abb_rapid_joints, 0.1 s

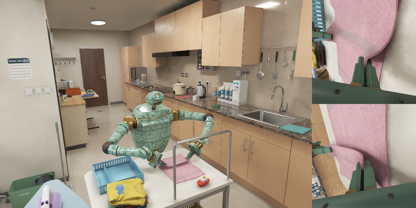R joints 75 52 -70 106 -89 62 16, 514 -108 38, 3 77 -64, 11 -64 -76, 3. L joints 106 49 -110 103 145 -43 28, 525 95 41, 1 -77 -64, 13 63 -76, 3. Torso joints 197. Base. Camera 1718 -757 824, -87 43 -22, 45 89 -3
T_ROB_R: MoveAbsJ [75.2,52.3,-69.7,106.0,-89.3,62.5,16.0], vmax, fine, tool0;
T_ROB_R: g_MoveTo 2.9;
T_ROB_L: MoveAbsJ [106.1,48.9,-109.6,102.6,144.9,-42.9,28.0], vmax, fine, tool0;
T_ROB_L: g_MoveTo 3.0;
Set_torso [196.8];
Set_base [0.0,0.0,0.0];

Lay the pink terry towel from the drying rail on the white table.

T_ROB_R: MoveAbsJ [74.9,52.7,-69.7,106.6,-89.5,62.1,16.6], vmax, fine, tool0;
T_ROB_R: g_MoveTo 0.0;
T_ROB_L: MoveAbsJ [106.3,48.9,-110.0,103.3,144.2,-41.9,28.5], vmax, fine, tool0;
T_ROB_L: g_MoveTo 0.9;
Set_base [0.0,0.1,0.0];
